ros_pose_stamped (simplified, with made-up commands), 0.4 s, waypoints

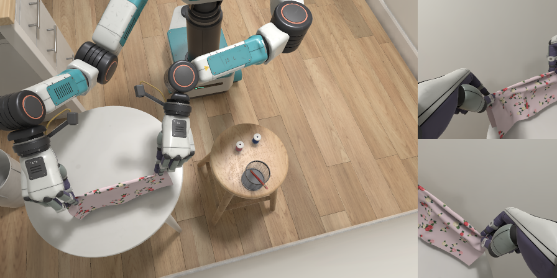R 754 -494 756, 28 2 -96, 96 7 28, 0, tips 16 44 120, 24 56 121, 7 55 122, -8 29 64, -17 31 56. L 728 -281 757, 34 -43 -84, -94 -7 -34, 0, tips 23 -50 121, 16 -58 121, 7 -34 72, -8 -28 64, -17 -31 56. Camera 937 -234 1387, -38 12 -92, 23 97 3
right_pose: {position: {x: 0.7537, y: -0.4941, z: 0.7561}, orientation: {x: 0.672, y: 0.727, z: 0.102, w: 0.095}}
right_gripper: {position: 0.0000}
right_thumb: {thumb_x: 0.0161, thumb_y: 0.0437, thumb_z: 0.1203}
right_index: {index_x: 0.0237, index_y: 0.0557, index_z: 0.1214}
right_middle: {middle_x: 0.0066, middle_y: 0.0547, middle_z: 0.1217}
right_ring: {ring_x: -0.0076, ring_y: 0.0286, ring_z: 0.0643}
right_little: {little_x: -0.0167, little_y: 0.0306, little_z: 0.0563}
left_pose: {position: {x: 0.7275, y: -0.2813, z: 0.7568}, orientation: {x: 0.676, y: -0.679, z: 0.284, w: 0.033}}
left_gripper: {position: 0.0000}
left_thumb: {thumb_x: 0.0229, thumb_y: -0.0504, thumb_z: 0.1205}
left_index: {index_x: 0.0164, index_y: -0.0575, index_z: 0.1213}
left_middle: {middle_x: 0.0071, middle_y: -0.0338, middle_z: 0.0720}
left_ring: {ring_x: -0.0079, ring_y: -0.0285, ring_z: 0.0639}
left_little: {little_x: -0.0172, little_y: -0.0312, little_z: 0.0562}

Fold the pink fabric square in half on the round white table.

right_pose: {position: {x: 0.7535, y: -0.4937, z: 0.7561}, orientation: {x: 0.672, y: 0.727, z: 0.102, w: 0.095}}
right_gripper: {position: 0.0004}
right_thumb: {thumb_x: 0.0160, thumb_y: 0.0518, thumb_z: 0.1170}
right_index: {index_x: 0.0226, index_y: 0.0512, index_z: 0.1195}
right_middle: {middle_x: 0.0061, middle_y: 0.0515, middle_z: 0.1203}
right_ring: {ring_x: -0.0080, ring_y: 0.0281, ring_z: 0.0630}
right_little: {little_x: -0.0162, little_y: 0.0304, little_z: 0.0576}
left_pose: {position: {x: 0.7273, y: -0.2807, z: 0.7569}, orientation: {x: 0.676, y: -0.679, z: 0.284, w: 0.033}}
left_thumb: {thumb_x: 0.0196, thumb_y: -0.0772, thumb_z: 0.1031}
left_index: {index_x: 0.0223, index_y: -0.0275, index_z: 0.1066}
left_middle: {middle_x: 0.0066, middle_y: -0.0332, middle_z: 0.0705}
left_ring: {ring_x: -0.0080, ring_y: -0.0285, ring_z: 0.0627}
left_little: {little_x: -0.0167, little_y: -0.0304, little_z: 0.0577}
